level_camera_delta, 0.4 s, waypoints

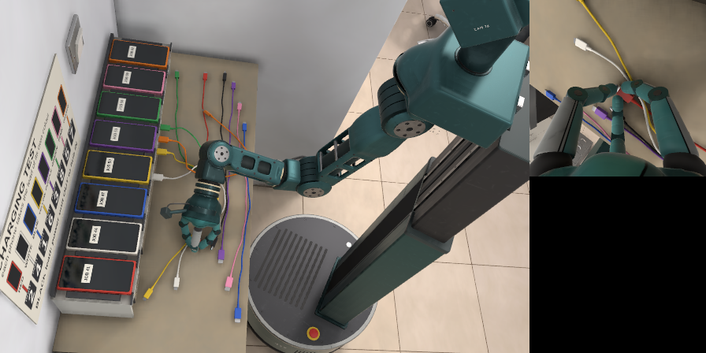R 29 1209 451, -8 90 -43, 15 44 88, 11, tips 0 -10 150, 13 8 152, -14 8 152. Base. Camera 1228, 15 87 47, 99 -17 0

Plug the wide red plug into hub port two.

R501498495500498500489t500503499i488493494m511494495 B500500500
